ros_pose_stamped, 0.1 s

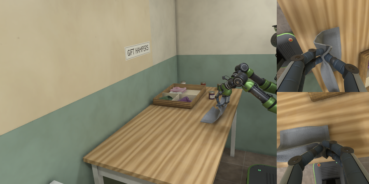R 435 -70 921, 43 3 -90, -11 -99 -9, 0, tips 0 -8 144, 12 6 147, -12 9 146. L 435 147 921, 25 -9 -96, 89 -37 27, 0, tips 0 11 145, 12 -6 146, -12 -6 147. Base. Camera 237 1667 1500, 46 -84 -29, -88 -46 -8
right_pose: {position: {x: 0.4349, y: -0.0697, z: 0.9213}, orientation: {x: -0.973, y: 0.062, z: -0.221, w: 0.032}}
right_gripper: {position: 0.0000}
right_thumb: {thumb_x: 0.0000, thumb_y: -0.0080, thumb_z: 0.1441}
right_index: {index_x: 0.0115, index_y: 0.0060, index_z: 0.1471}
right_middle: {middle_x: -0.0115, middle_y: 0.0094, middle_z: 0.1460}
left_pose: {position: {x: 0.4352, y: 0.1474, z: 0.9208}, orientation: {x: 0.823, y: 0.552, z: 0.078, w: 0.109}}
left_gripper: {position: 0.0000}
left_thumb: {thumb_x: 0.0000, thumb_y: 0.0110, thumb_z: 0.1448}
left_index: {index_x: 0.0115, index_y: -0.0057, index_z: 0.1455}
left_middle: {middle_x: -0.0115, middle_y: -0.0064, middle_z: 0.1469}
base: {forward: 0.0000, left: 0.0000, turn_left: 0.000}

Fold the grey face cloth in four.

right_pose: {position: {x: 0.4254, y: -0.0697, z: 0.9148}, orientation: {x: -0.974, y: 0.060, z: -0.218, w: 0.032}}
right_thumb: {thumb_x: 0.0000, thumb_y: 0.0064, thumb_z: 0.1370}
right_index: {index_x: 0.0115, index_y: -0.0082, index_z: 0.1402}
right_middle: {middle_x: -0.0115, middle_y: -0.0015, middle_z: 0.1407}
left_pose: {position: {x: 0.4255, y: 0.1483, z: 0.9143}, orientation: {x: 0.823, y: 0.553, z: 0.076, w: 0.106}}
left_thumb: {thumb_x: 0.0000, thumb_y: -0.0034, thumb_z: 0.1381}
left_index: {index_x: 0.0115, index_y: 0.0038, index_z: 0.1412}
left_middle: {middle_x: -0.0115, middle_y: 0.0075, middle_z: 0.1403}
base: {forward: 0.0000, left: -0.0001, turn_left: 0.000}
